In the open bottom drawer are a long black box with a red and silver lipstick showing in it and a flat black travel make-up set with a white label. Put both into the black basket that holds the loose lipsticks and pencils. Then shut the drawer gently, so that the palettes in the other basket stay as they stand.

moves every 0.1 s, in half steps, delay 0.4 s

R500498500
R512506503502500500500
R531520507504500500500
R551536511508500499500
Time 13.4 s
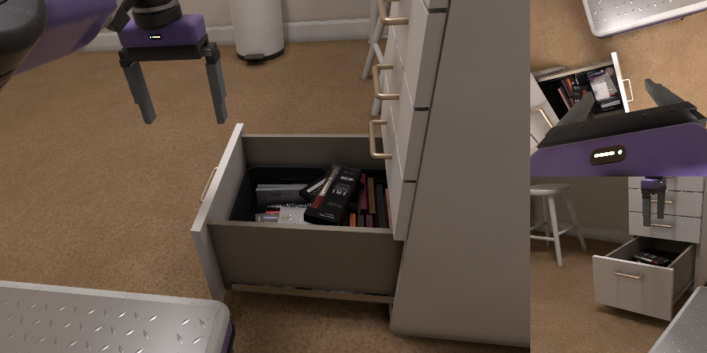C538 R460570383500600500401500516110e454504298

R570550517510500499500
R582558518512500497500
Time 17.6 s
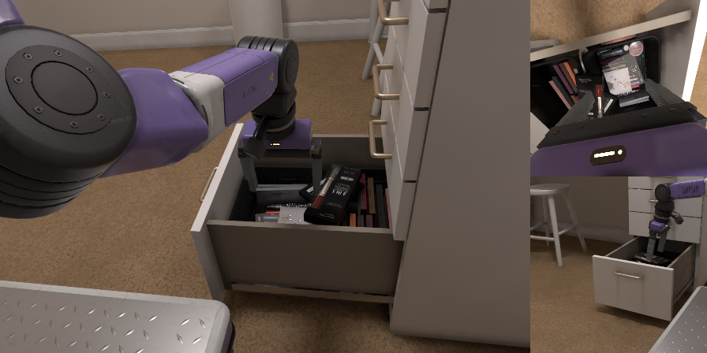C538 R496615390503598517401500516110e458525305

R567514527498526496500
R555510522500520496500
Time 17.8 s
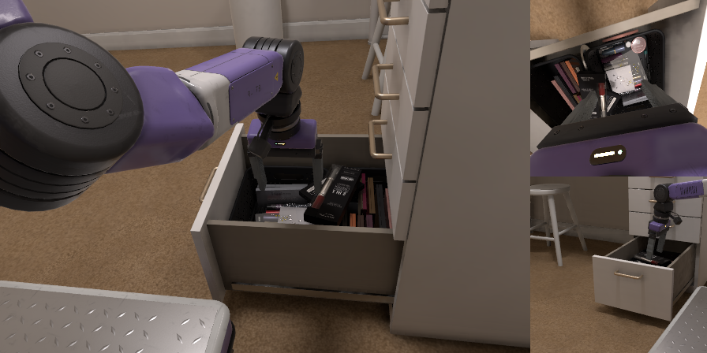C538 R500616392504598517402500521092e459525308

R538506514500514496500
R519500508
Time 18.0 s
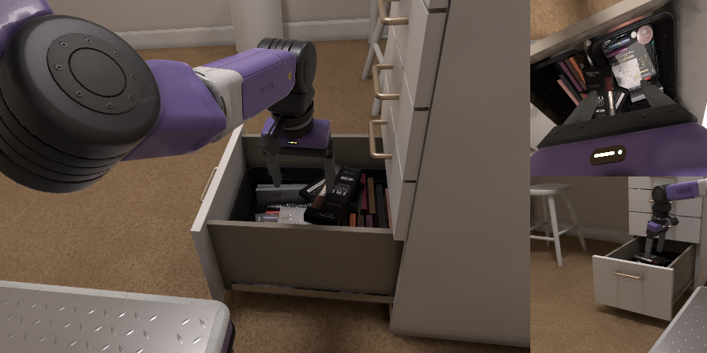C538 R507619395507598516405502530092e461526314

R506498503
R502498500502500498500
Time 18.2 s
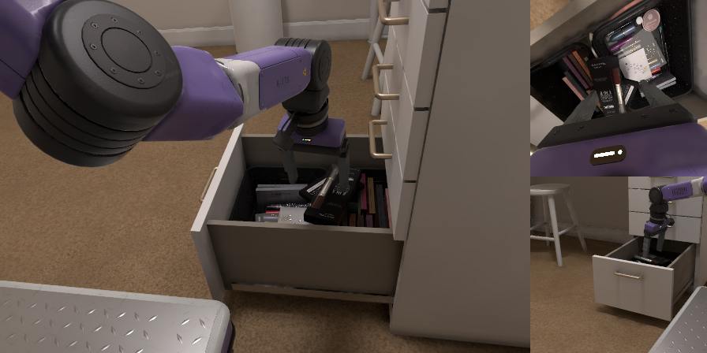C538 R516621398510599513409504541092e465524324

hold
hold
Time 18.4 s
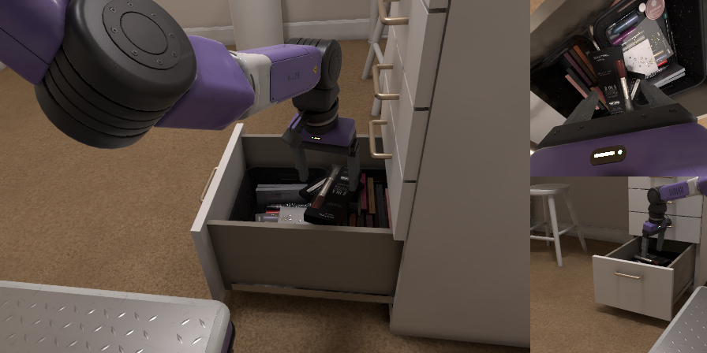C538 R519622399511599513411504544092e466524325

hold
hold
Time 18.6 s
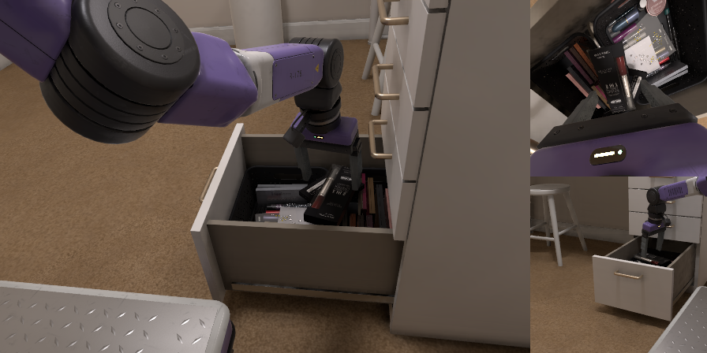C538 R520622400512598513411505545092e466524326

hold
R502510500
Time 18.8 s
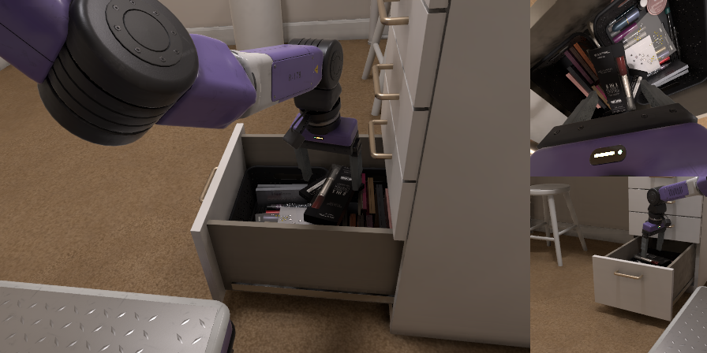C538 R520622400512598513411505545092e466524325

R502522498
R502528498
R502528500
R504526500
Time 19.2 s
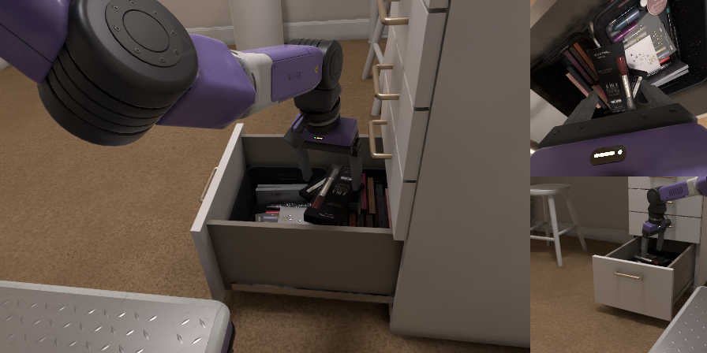C538 R520622400512598513411505545092e466524325

R502520500
R502510498
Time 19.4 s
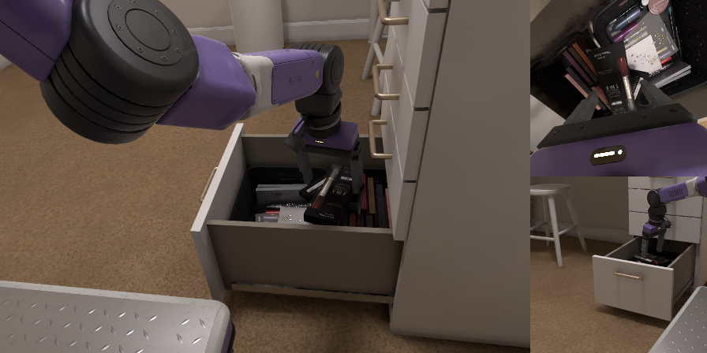C538 R520624400512598513411505545092e466524327

R500502500
hold
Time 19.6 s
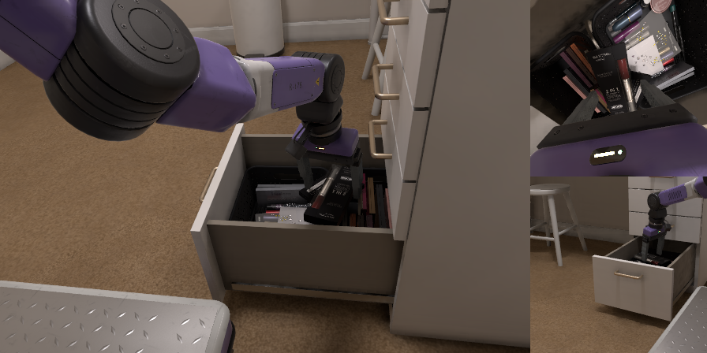C538 R520628400512598513411505545092e466524329

R500498500500498500470
hold
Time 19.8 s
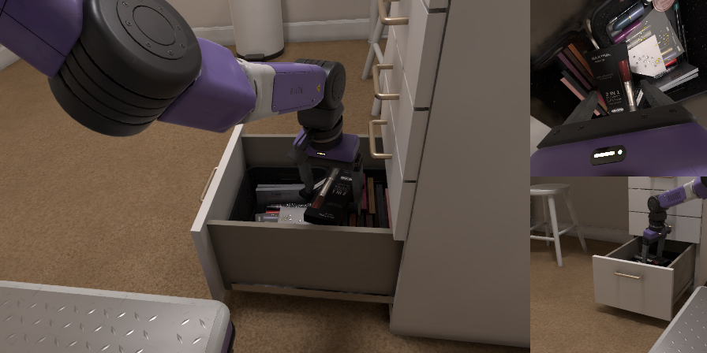C538 R521631400512598513411505545092e466525331

hold
hold
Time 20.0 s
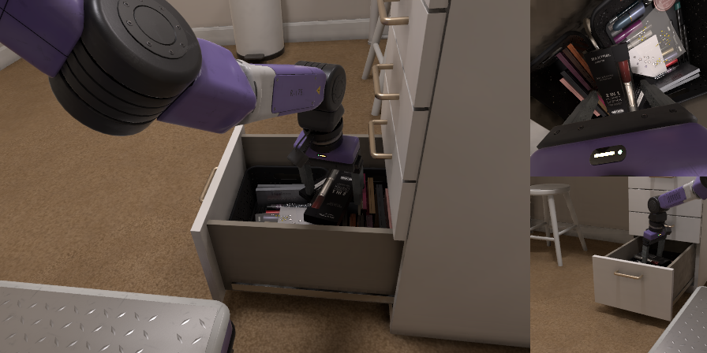C538 R521631399512598513411505545092e466525331

hold
hold
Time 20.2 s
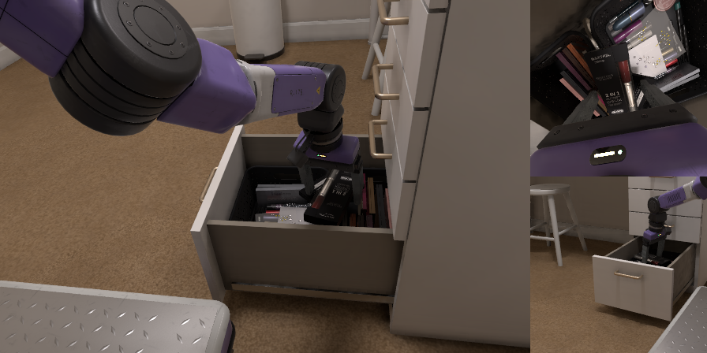C538 R521631399512598514411505544092e466524331

R498496500500500500495
hold
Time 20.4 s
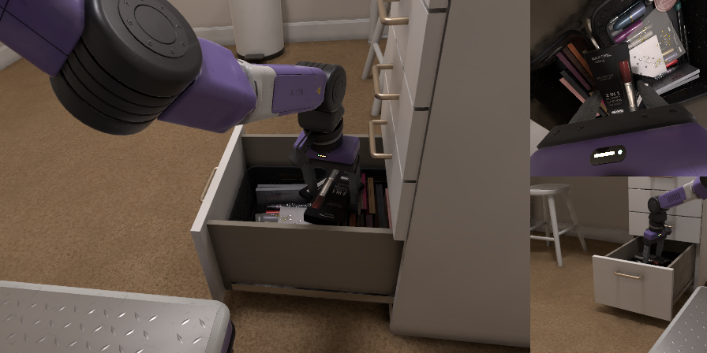C538 R521631399512598514410505544068e466524331

R500498500
hold
hold
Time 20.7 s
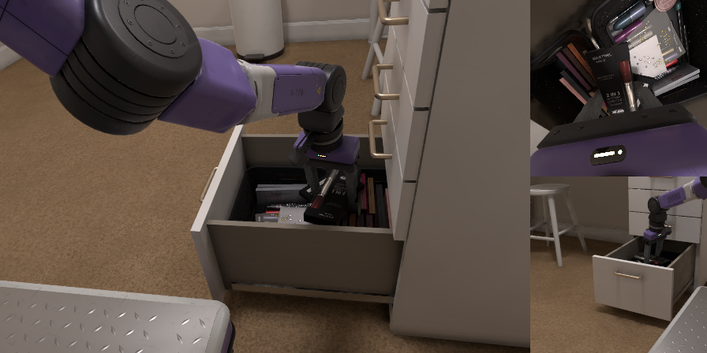C538 R521631399512598514410505544066e466524331

R496476500
R486456501
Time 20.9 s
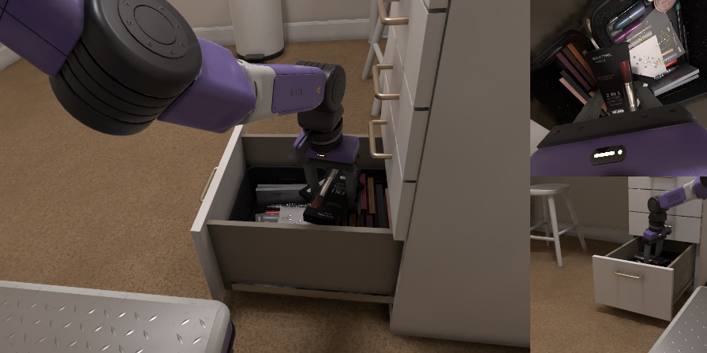C538 R521631400512598514410505544066e466524331

R462460504500492500500
R435476509500482500500
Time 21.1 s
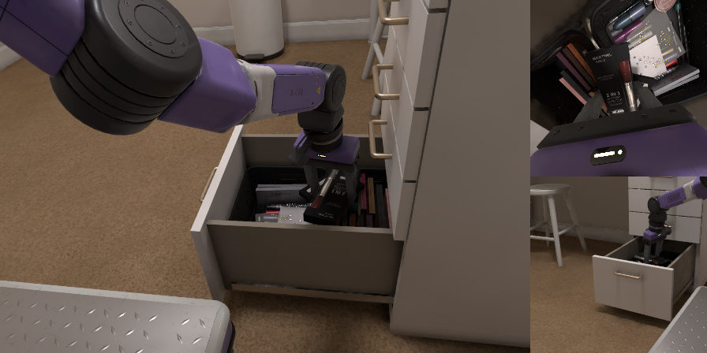C538 R521631400512598514410505544066e466524331

R417490511500476500500
R408498510500474500500
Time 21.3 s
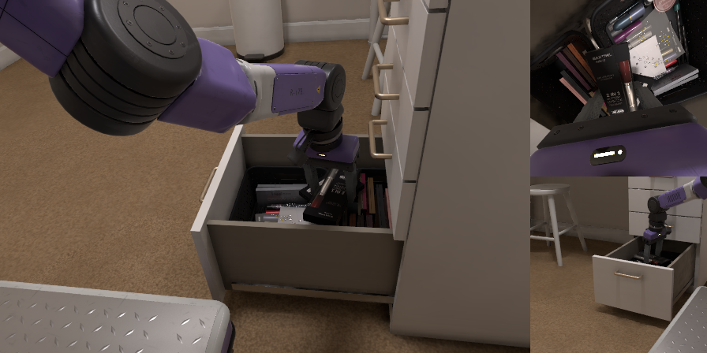C538 R520628400512598514411505544066e466524327

R407502510498472500500
R411508511498472502500
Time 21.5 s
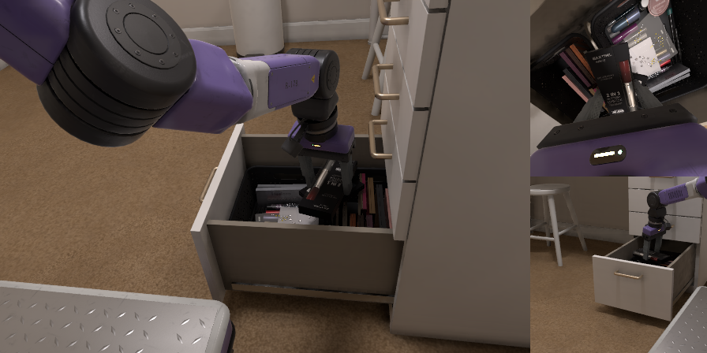C538 R517625400512598514409505542066e465525325

R428528507500478502500
R452546505500486500500
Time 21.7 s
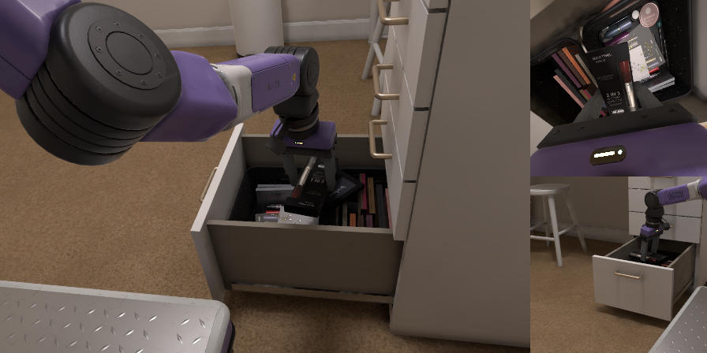C538 R508624401511598515406506534066e461527321

R474548503500494500500
R492538501
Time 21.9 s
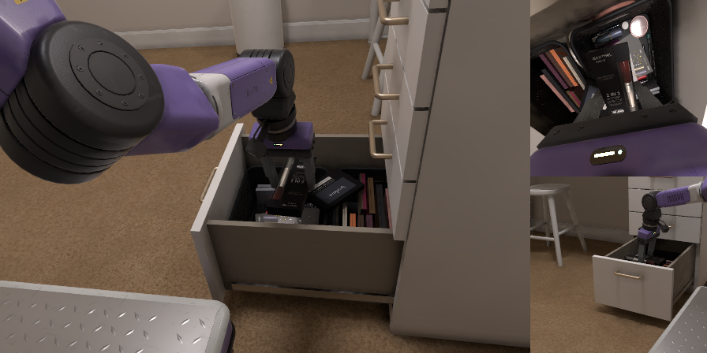C538 R498624402510598516403506524066e458529318

R500520500
hold
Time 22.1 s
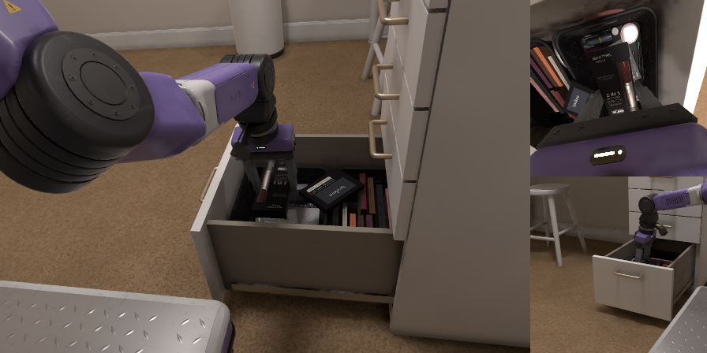C538 R490627403508598516401506515066e456530317

hold
hold
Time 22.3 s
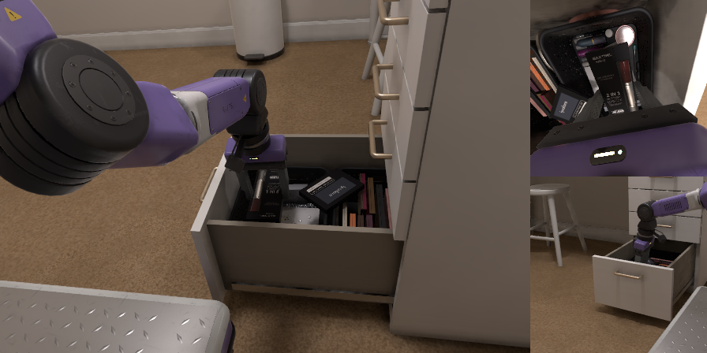C538 R486633404507598516401506512066e454532319

hold
hold
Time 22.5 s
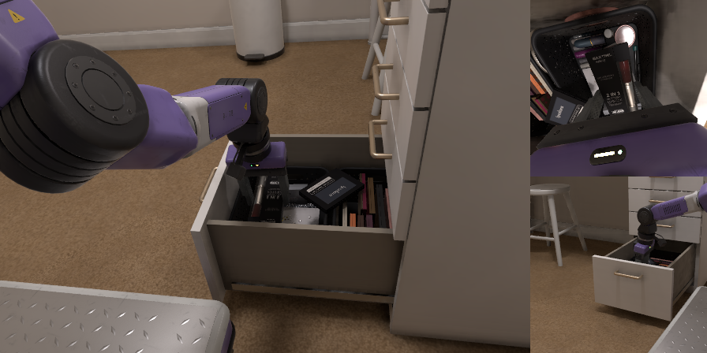C538 R486635404507598516401505512066e454532321

R502498500
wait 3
R500518498
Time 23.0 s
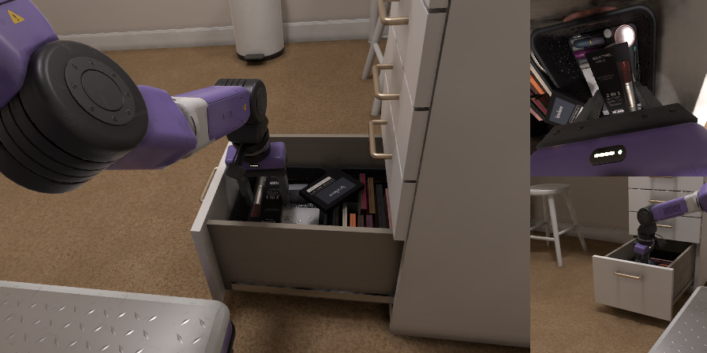C538 R486635404507598516401505512066e453532321

R500540498
R500556500
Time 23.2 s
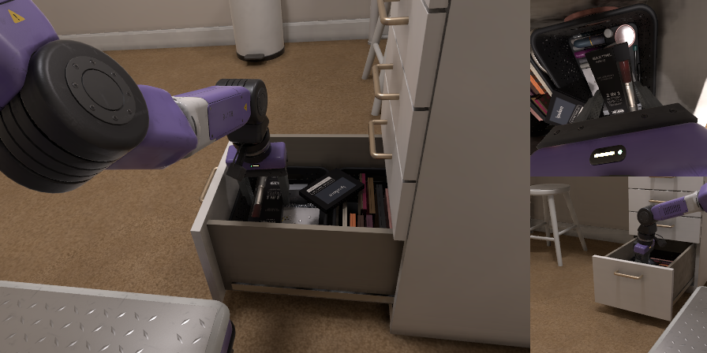C538 R487636404507598516401505512066e454532321

R502562500
R498554500
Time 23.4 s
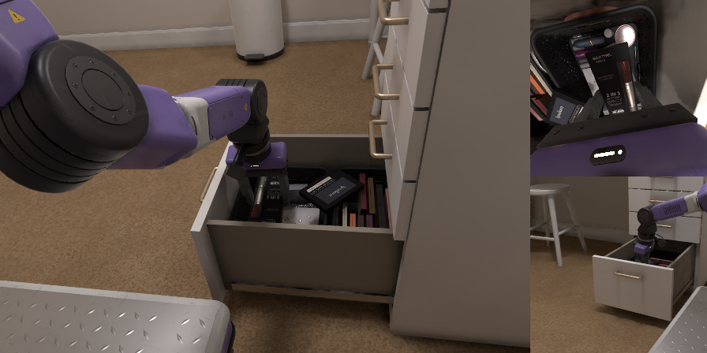C538 R487636404508598516401506512066e454532321

R500540500
R502528500
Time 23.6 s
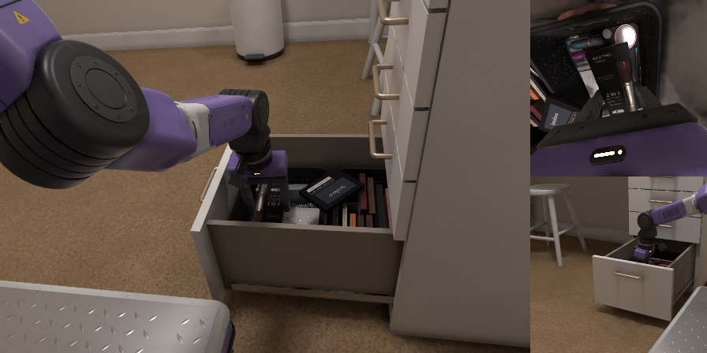C538 R487642404507598516401505512066e453533323

R500520500500500500513
R498510500
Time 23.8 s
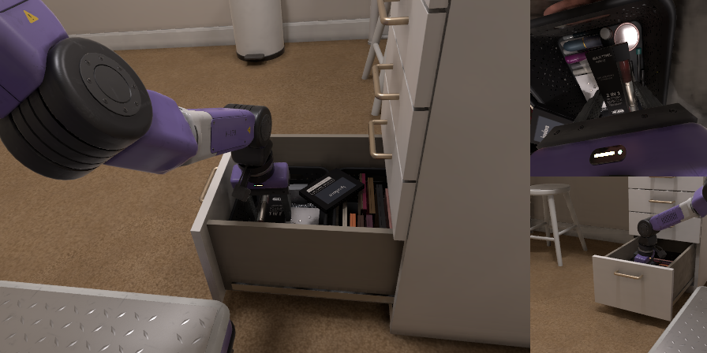C538 R486650404507598516401505512066e452534329

hold
R500498500
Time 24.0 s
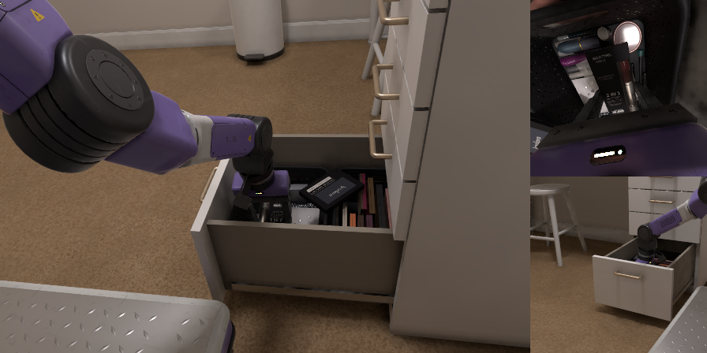C538 R487653403507598516401505512066e452534331

hold
hold
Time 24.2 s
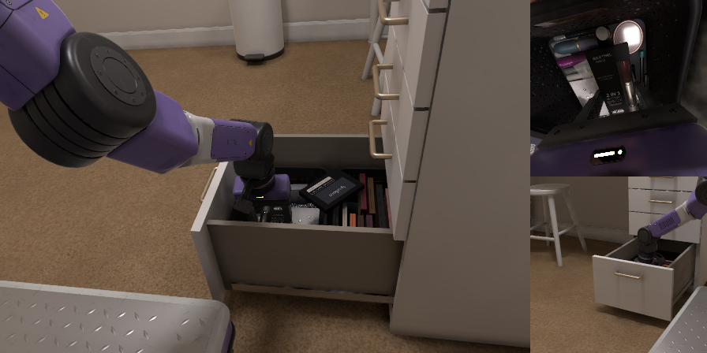C538 R487655403507598516401505512068e452534333

R500472500
R500444500
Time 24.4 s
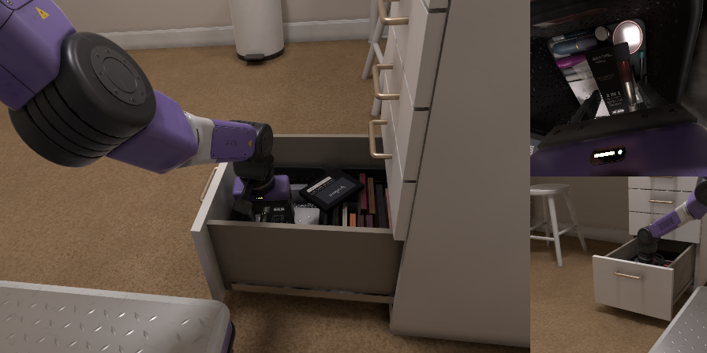C538 R487655403507598516401505512079e452534333

R502418500
R502402500500500500524
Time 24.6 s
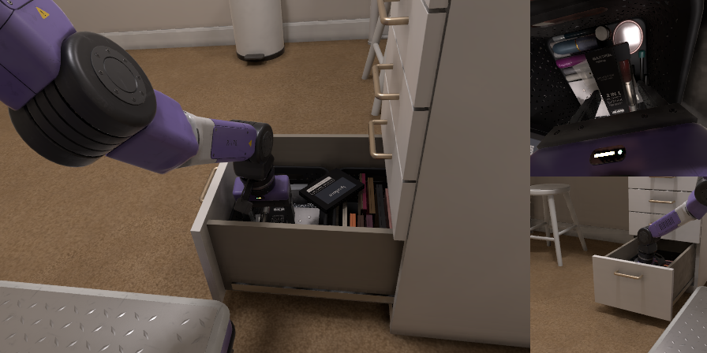C538 R487655403507598516401505512079e452534334

R506396501
R514404503500504502500
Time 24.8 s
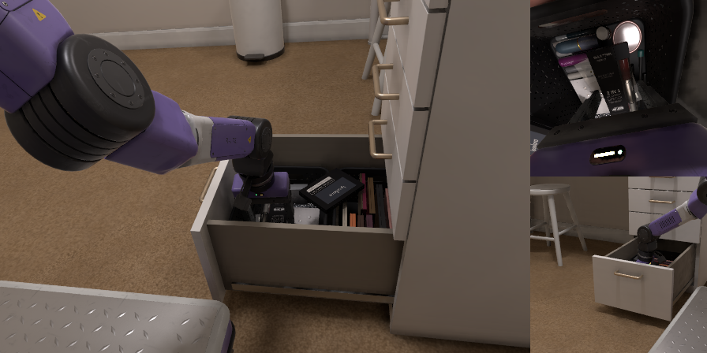C538 R487652404507598516401505512079e452534332

R528436503500518502500
R539472506500530502500
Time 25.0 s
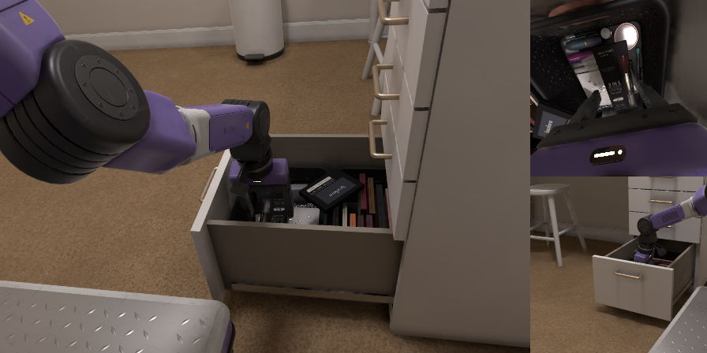C538 R487642404508598516401506512079e452534326

R547492507500536504500
R555498506502538502500
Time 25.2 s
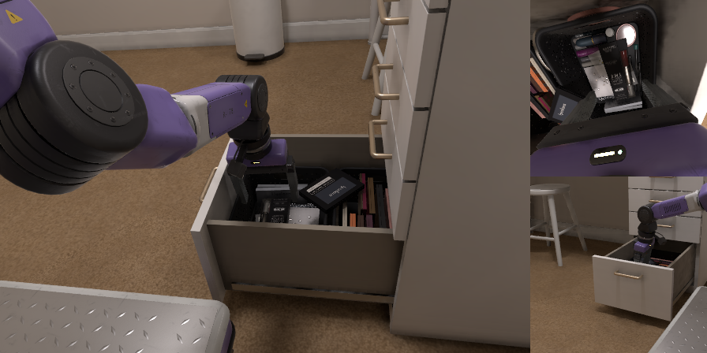C538 R488631404508598517401506513103e454532320

R555498508502538502500
R555498508502538502500
